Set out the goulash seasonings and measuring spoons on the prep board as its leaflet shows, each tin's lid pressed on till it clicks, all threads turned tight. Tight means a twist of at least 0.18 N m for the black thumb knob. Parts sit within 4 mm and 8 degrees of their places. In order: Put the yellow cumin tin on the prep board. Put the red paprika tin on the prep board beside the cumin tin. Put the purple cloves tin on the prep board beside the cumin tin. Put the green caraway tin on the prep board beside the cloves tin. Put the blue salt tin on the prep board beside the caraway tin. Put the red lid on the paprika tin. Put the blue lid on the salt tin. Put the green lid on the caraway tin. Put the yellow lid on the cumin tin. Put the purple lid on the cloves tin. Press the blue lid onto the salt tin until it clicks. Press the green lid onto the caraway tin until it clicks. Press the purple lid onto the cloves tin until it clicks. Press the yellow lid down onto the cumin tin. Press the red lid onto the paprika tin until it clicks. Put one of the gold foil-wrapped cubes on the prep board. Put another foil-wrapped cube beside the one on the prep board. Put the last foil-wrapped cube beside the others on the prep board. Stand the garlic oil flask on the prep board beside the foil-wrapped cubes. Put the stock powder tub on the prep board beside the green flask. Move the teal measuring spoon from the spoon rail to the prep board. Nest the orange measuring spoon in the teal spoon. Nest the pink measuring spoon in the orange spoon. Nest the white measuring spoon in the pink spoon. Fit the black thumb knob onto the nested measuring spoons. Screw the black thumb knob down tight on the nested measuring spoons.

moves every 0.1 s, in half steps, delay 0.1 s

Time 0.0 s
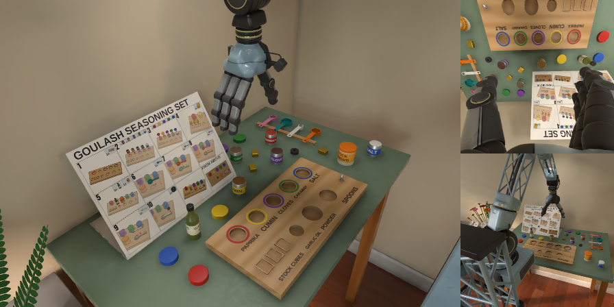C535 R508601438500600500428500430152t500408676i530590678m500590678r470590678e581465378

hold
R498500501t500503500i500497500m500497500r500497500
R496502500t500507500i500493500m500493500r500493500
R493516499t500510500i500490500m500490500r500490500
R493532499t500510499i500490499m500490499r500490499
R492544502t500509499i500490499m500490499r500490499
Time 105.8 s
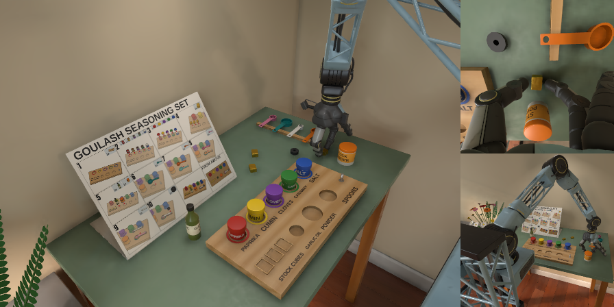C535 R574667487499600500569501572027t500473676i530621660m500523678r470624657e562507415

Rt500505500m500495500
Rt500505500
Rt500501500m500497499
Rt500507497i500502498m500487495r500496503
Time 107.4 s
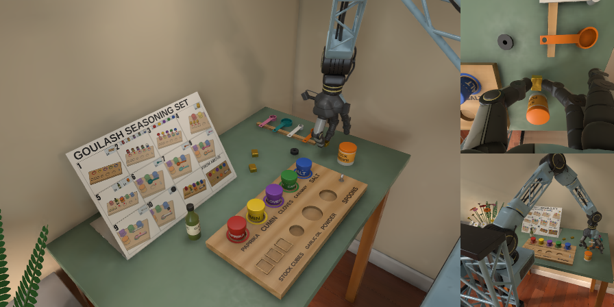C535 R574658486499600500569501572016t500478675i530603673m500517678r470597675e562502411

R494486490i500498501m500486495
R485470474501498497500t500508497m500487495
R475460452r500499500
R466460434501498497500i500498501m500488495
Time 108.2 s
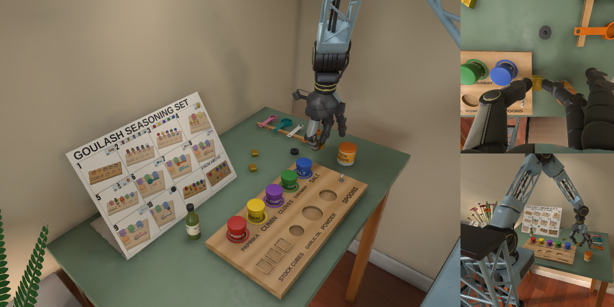C535 R561646462503600501568497573016t500478675i530599675m500518678r470594676e553486390

R444490396497498495500i500496502m500486495
R444494396498498497500
R444500396500500496500
R444504396499500494500
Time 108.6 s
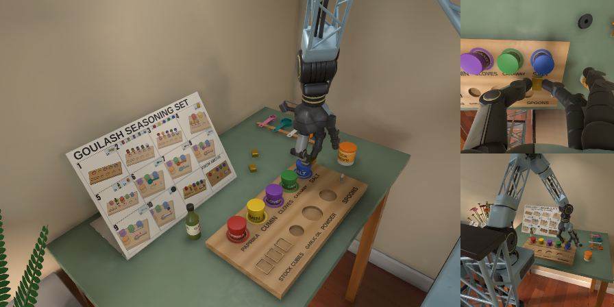C535 R549645439506600501568495573016t500478675i530595676m500518678r470594676e546479374

R444506396499498494500
R443506399500498496500
R445508398500498496500e458498420
R444510396500498496500
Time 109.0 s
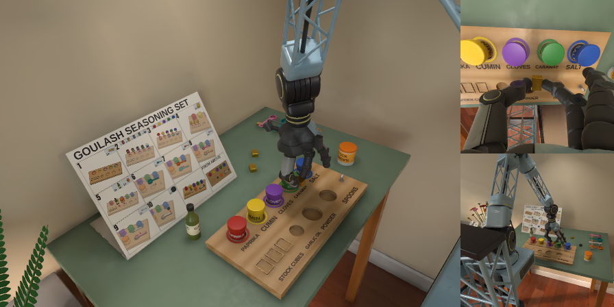C535 R537646417510599502567492574016t500478675i530595676m500518678r470594676e537478357

R444510396499500494500
R445508398499500494500
R445508398500498496500
R445508398500498496500
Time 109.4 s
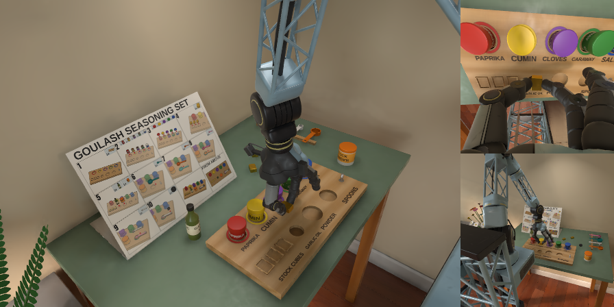C535 R525648395514599502566489575016t500478675i530595676m500518678r470594676e530478338

R448508403500498496500
R452508410499500494500
R459512422
R466516434498498497500
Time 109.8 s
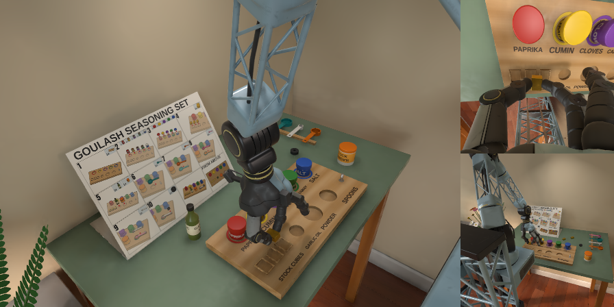C535 R515650375518598503565486575016t500478675i530595676m500518678r470594676e525481321

R475524452
R483532470499500498500
R492524486m500487495
hold
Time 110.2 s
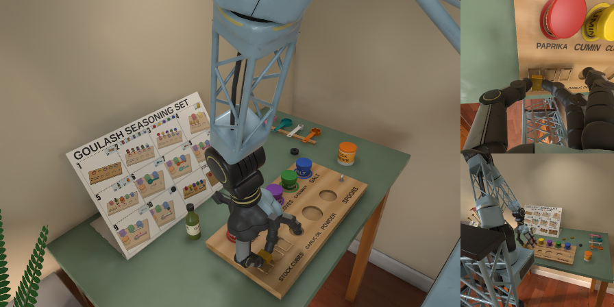C535 R511656368520598502564485575016t500478675i530595676m500518678r470594676e520485316

hold
hold
R503508501500502500500
R504512500500504500500
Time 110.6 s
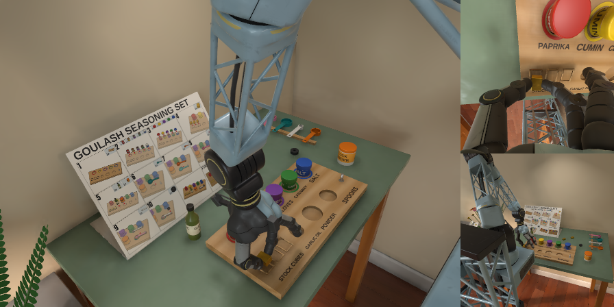C535 R511656367519598502565486575016t500478675i530595676m500518678r470594676e520486317

R504514500
R501514502
R501512502
R500508500
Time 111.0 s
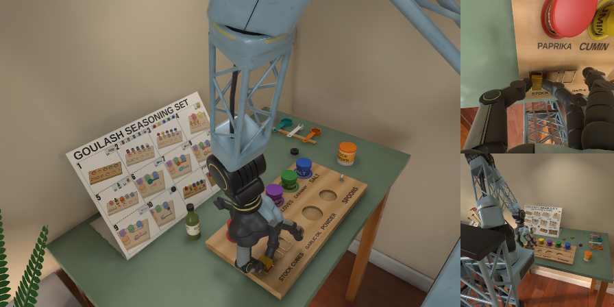C535 R512659368520598502566486574016t500478675i530595676m500518678r470594676e518488319

R497504499
R495502498
R493500499
R496500500499500503500t500506498m500490497
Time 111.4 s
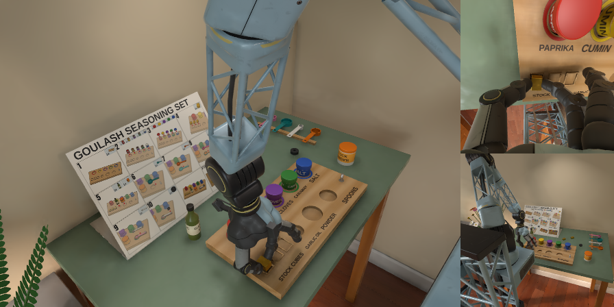C535 R511660367519598502566486574016t500478675i530595676m500518678r470594676e518488318

R500502500500500512500t500502499m500497499
R505504502497500520500t500499500m500499500
R507506501496500521500m500500499
R506504503498500517500t500498500m500499499
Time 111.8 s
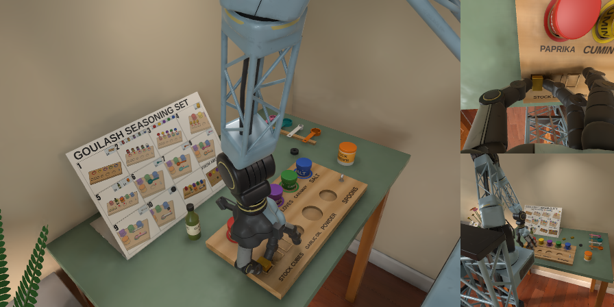C535 R511661367508600500567494574019t500478675i530595676m500520678r470594676e523483330

R504502500500500512500t500498500m500500499
Rt500496501m500502500
Rt500492501i500510495m500507500r500510495
R500500500t500491501i500517491m500508500r500519489
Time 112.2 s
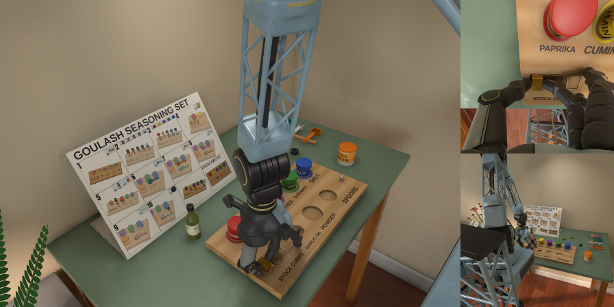C535 R512661367503600500567498574023t500475675i530596676m500522678r470596676e526481337

Rt500490501i500519489m500508500r500520488
R501498502t500492501i500516489m500507501r500519487
R501478506i500512491m500507501r500513490
R502456512500498500500t500498500i500511491m500508501r500509493
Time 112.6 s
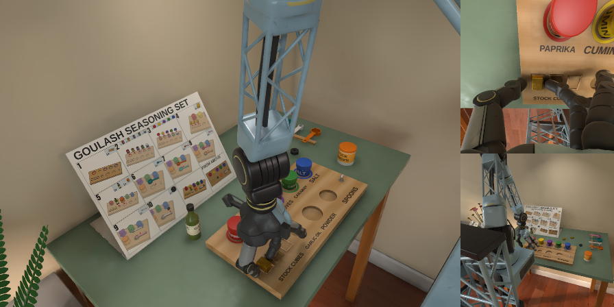C535 R512659368503600500567498574040t500466676i530618663m500529678r470619661e528480336

R505450538500492500500t500501500m500504501r500505496
R509458569500488500500m500501500
R508468596500484500500m500499500
R510472609500480500500
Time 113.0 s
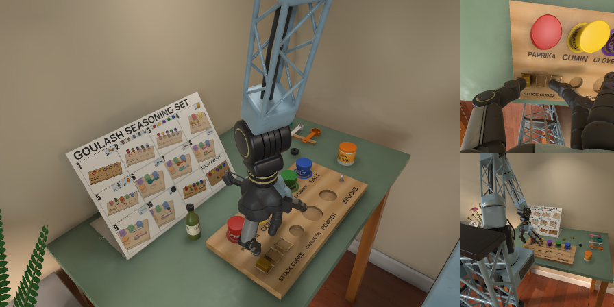C535 R513650381503600500561498580043t500466676i530624657m500532678r470624657e534475339

R509476614498478501500
R506482618498478501500m500499500
R505490619500478500500
R502496618501478502500
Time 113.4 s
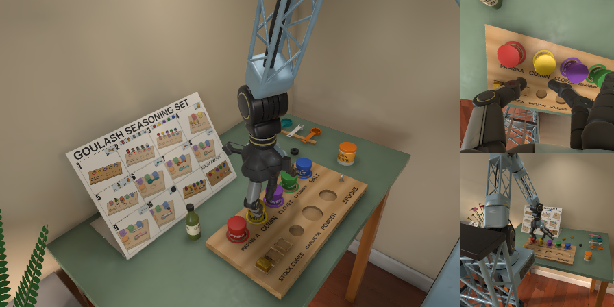C535 R515646407502600500546499589041t500467676i530625657m500531678r470625657e537476353

R499500617501478502500e500528566
R500506619501478502500
R497512618501478502500
R499514617501478502500
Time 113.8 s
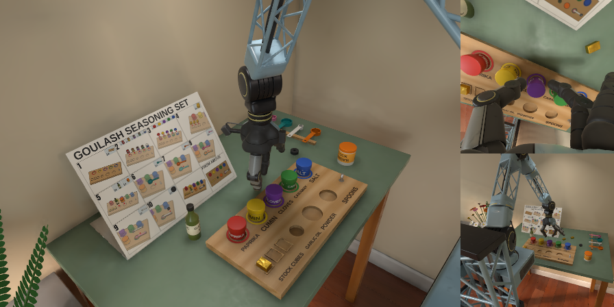C535 R514647432502600500530500595041t500467676i530625657m500531678r470625657e537484369

R499516617501478502500
R498518616501478502500
R498518616501480502500
R501518616501480502500
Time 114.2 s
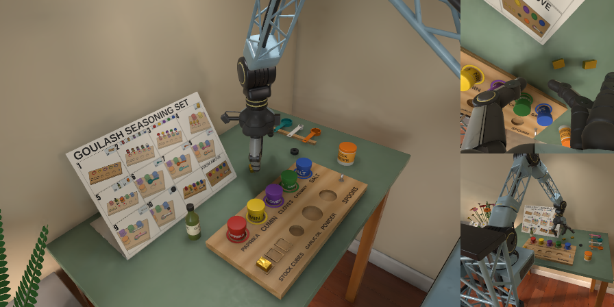C535 R514651458501600499514500599041t500467676i530625657m500531678r470625657e538494386

R502516609502480503500
R501516600502482503500
R500516587503484501500
R499518572503486501500
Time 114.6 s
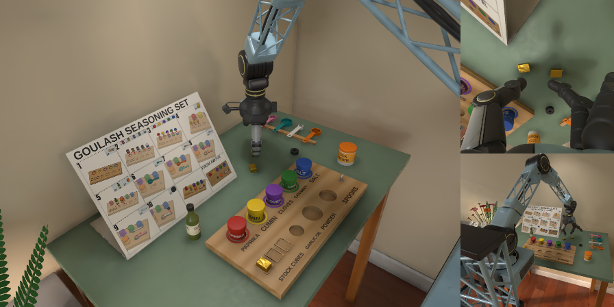C535 R514654480501600499500501600041t500467676i530625657m500531678r470625657e541506400

R499524551501492502500
R501528534501496502500
R501520518
R497508504
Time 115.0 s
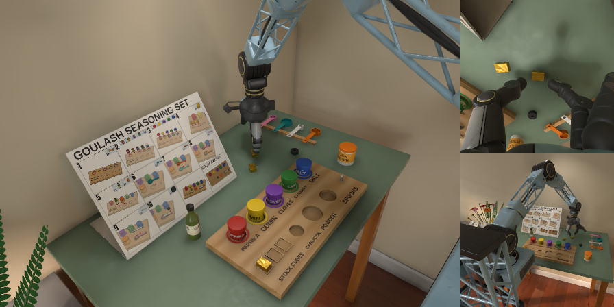C535 R514660488500600499495501600041t500467676i530625657m500531678r470625657e542513406

hold
hold
R500506500
R499514498500498500500
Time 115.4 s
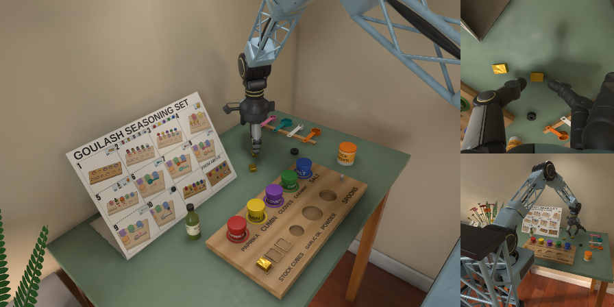C535 R514660488500600500495500600041t500467676i530625657m500531678r470625657e542513406

R499524498
R500528500
R500526500
R500518500t500502500m500498500
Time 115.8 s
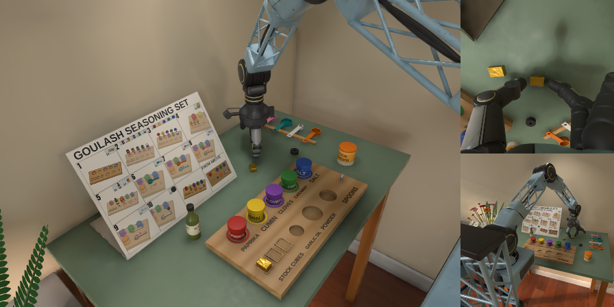C535 R514665488500600500494500600041t500467676i530625657m500531678r470625657e541517408

R500510500t500506500m500495500
Rm500495500
R502502499t500506500m500495500
Rt500505500m500495500
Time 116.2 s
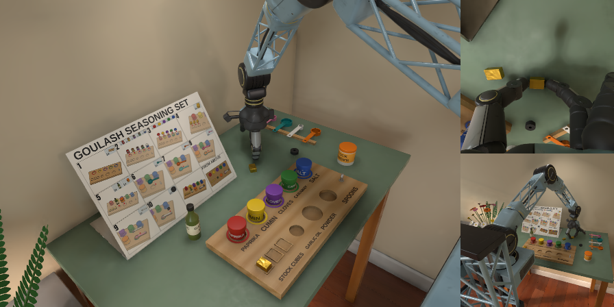C535 R514667488500600500494500600031t500472676i530625657m500526678r470625657e541518408

Rt500506499i500499501m500492498r500498502
Rt500512496i500496504m500482494r500493506
Rt500516494i500492507m500475490r500493506
R500498500t500513495i500491507m500480493r500492506
